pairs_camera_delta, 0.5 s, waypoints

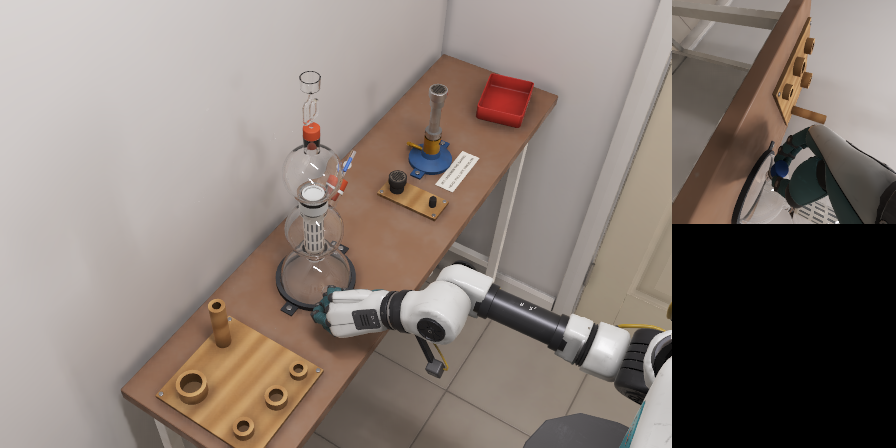R -1 131 1292, -32 -26 91, -91 35 -22, 15, tips 15 32 123, 25 61 125, 10 62 125, -10 43 56, -22 41 51. Base. Camera 1872, 0 -68 -74

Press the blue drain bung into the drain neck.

position x=+5 y=+5 z=+0 rotation rx=+0.1 ry=+0.6 rz=-0.4 grip=-14 thumb thumb_x=+6 thumb_y=+41 thumb_z=-21 index index_x=-5 index_y=-21 index_z=-9 middle middle_x=-4 middle_y=-21 middle_z=-11 ring ring_x=+0 ring_y=-1 ring_z=+0 little little_x=+0 little_y=+0 little_z=+0 | base forward=+0 left=+0 turn_left=+0.0
